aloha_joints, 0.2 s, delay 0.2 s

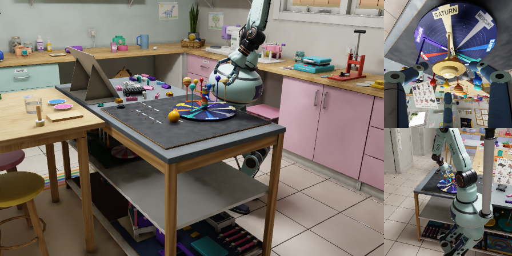R joints 71 21 126 -47 37 64, -20 -428 947, -51 -24 -83, 0 -96 28, 87, tips 0 -51 147, 46 27 147, -43 25 146. Torso joints 260. Base. Camera 638 -2156 1331, -41 85 -34, 90 44 2
[1.232, 0.360, 2.194, -0.815, 0.650, 1.114, 0.61, 0.000, -0.051, 0.147, 0.046, 0.027, 0.147, -0.043, 0.025, 0.146, 0.260, 0.000, 0.000, 0.000]

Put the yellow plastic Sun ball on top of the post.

[1.222, 0.338, 2.194, -0.791, 0.669, 1.096, 0.61, 0.000, -0.053, 0.147, 0.044, 0.026, 0.147, -0.045, 0.026, 0.146, 0.260, 0.000, 0.000, 0.000]
